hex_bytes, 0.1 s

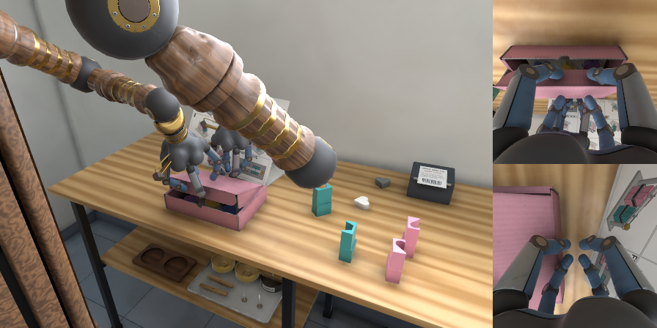R -80 570 1028, -12 99 5, 95 10 29, 29, tips 0 -25 179, 24 0 179, 0 24 179, -20 2 177. L -163 516 877, 16 94 31, -94 24 -25, 69, tips 0 45 179, 45 1 179, 0 -44 179, -43 0 179. Base. Camera 1425, -2 47 88, 100 4 0

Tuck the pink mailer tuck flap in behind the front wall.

800800800800800800D9A8008008008008008008008008007F17FF7FF7FA8017FC800800800B348007DA7F47D880D7F28008337E68408007E6800800800
